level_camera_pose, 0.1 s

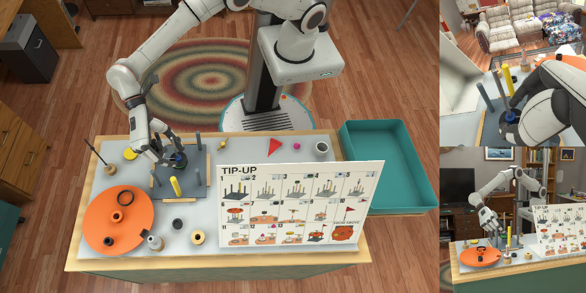R -152 785 414, 67 71 -21, -30 1 -95, 20, tips 21 37 177, 22 96 178, 9 62 105, -14 57 94, -30 56 83. Camera 892, -1 87 49, 100 1 0
R462696353567571479470501405020t500500500i500500500m500500500r500500500l500500500

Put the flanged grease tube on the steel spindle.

R459688354567571480470501405024t500497500i500501500m500500501l500500501
